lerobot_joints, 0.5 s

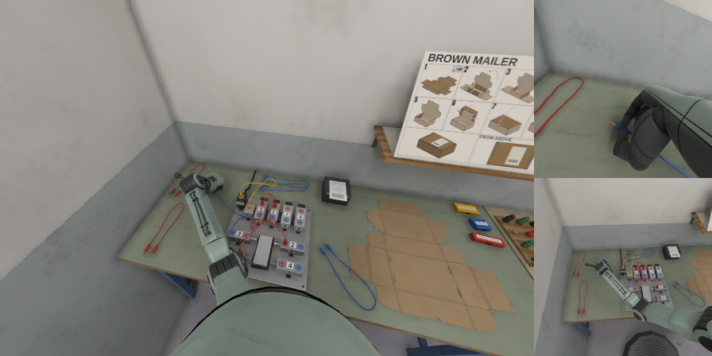R joints -36 31 77 -27 -76 69, 703 363 21, 16 28 -95, 89 -46 2, 1, tips 22 40 128, 25 67 131, 8 53 79, -13 50 70. Torso joints 634. Base. Head 7 46. Camera 111 9 755, 69 8 -72, 11 -99 0
{"j1.pos": -35.9, "j2.pos": 31.0, "j3.pos": 77.2, "j4.pos": -26.6, "j5.pos": -75.7, "j6.pos": 68.9, "grip.pos": 1, "thumb_x.pos": 22.1, "thumb_y.pos": 40.2, "thumb_z.pos": 128.2, "index_x.pos": 24.6, "index_y.pos": 67.4, "index_z.pos": 130.9, "middle_x.pos": 8.2, "middle_y.pos": 52.9, "middle_z.pos": 78.7, "ring_x.pos": -13.3, "ring_y.pos": 49.6, "ring_z.pos": 70.0, "t1.pos": 633.7, "forward.pos": 0.0, "left.pos": 0.0, "turn_left.pos": 0.0, "pan.pos": 6.6, "tilt.pos": 45.9}

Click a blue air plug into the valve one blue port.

{"j1.pos": -42.2, "j2.pos": 29.6, "j3.pos": 93.1, "j4.pos": -35.5, "j5.pos": -88.5, "j6.pos": 44.3, "grip.pos": 0, "thumb_x.pos": 23.1, "thumb_y.pos": 46.3, "thumb_z.pos": 126.5, "index_x.pos": 25.8, "index_y.pos": 61.1, "index_z.pos": 127.9, "middle_x.pos": 8.2, "middle_y.pos": 53.9, "middle_z.pos": 76.6, "ring_x.pos": -13.3, "ring_y.pos": 51.3, "ring_z.pos": 68.2, "t1.pos": 633.7, "forward.pos": 0.0, "left.pos": 0.0, "turn_left.pos": 0.0, "pan.pos": 6.6, "tilt.pos": 46.0}
